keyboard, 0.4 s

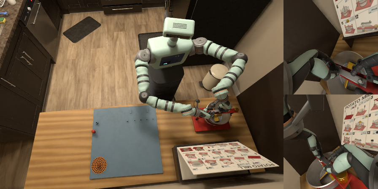R 470 987 340, 75 41 53, 58 0 -82, 9, tips 13 24 105, 13 55 106, 5 37 62. L 535 977 345, 0 100 0, -90 0 43, 19, tips 13 -23 105, 17 -55 106, 4 -54 105. Base. Camera 1207, -1 90 43, 100 1 0

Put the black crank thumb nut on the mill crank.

R> x1 L> f4 s1 e7 x15
